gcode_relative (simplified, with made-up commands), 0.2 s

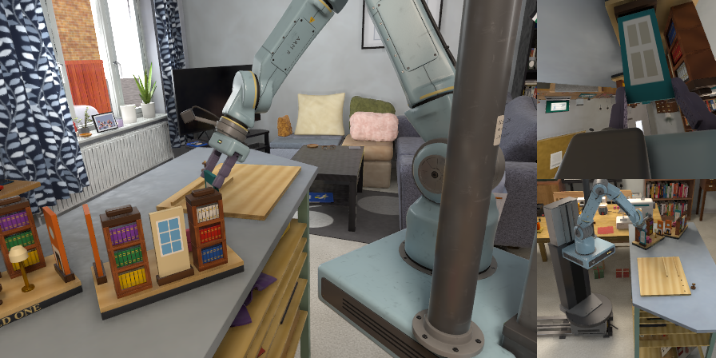R 404 321 167, 4 59 -81, -100 5 -2, 54. Camera -281 599 393, 80 -50 -32, -54 -84 -4

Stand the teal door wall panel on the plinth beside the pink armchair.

G91 G1 X0.2 Y0.5 Z-6.8 A0.0 B0.0 C0.5 S44.4
